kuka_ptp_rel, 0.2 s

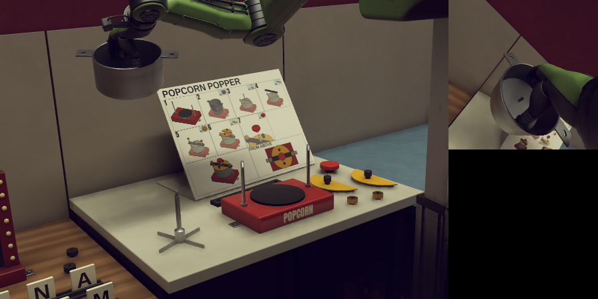R joints 3 56 115 -115 79, 393 -537 350, -7 -33 -94, 14 -94 32, 96, tips 12 -7 122, 21 118 116, 4 112 119, -11 115 115. Torso joints 932. Base. Camera 653 713 528, -34 -90 -28, -93 37 -5

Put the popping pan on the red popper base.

PTP_REL {A1 -0.17, A2 0.17, A3 0.00, A4 0.07, A5 0.17}
SET_base({forward 0.0, left 0.0, turn_left -0.85})
